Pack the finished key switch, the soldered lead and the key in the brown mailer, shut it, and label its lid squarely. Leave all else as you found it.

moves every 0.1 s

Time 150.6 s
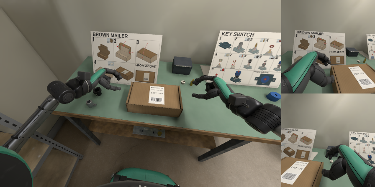C550 R555586329447569549527459587040t515519625i524574626m507575625r490541566l479539559e616565210 L470588341569570521505524403040t515481624i524426625m506425625r491460566l479461560e391586240 E509543

hold
hold
hold
hold
hold
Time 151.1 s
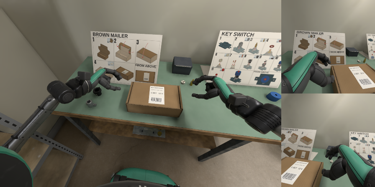C550 R555586329447569549527459587040t515519625i524574626m507575625r490541566l479539559e616565210 L470588341569570521504524403040t515481624i524426625m506425625r491460566l479461560e391586240 E509543

hold
hold
hold
hold
hold
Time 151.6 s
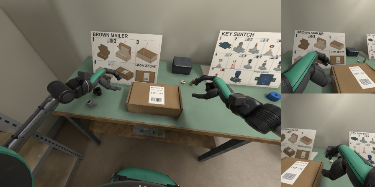C550 R555586329447569549527459587040t515519625i524574626m507575625r490541566l479539559e616565210 L470588341569570521504524403040t515481624i524426625m506425625r491460566l479461560e391586240 E509543

done
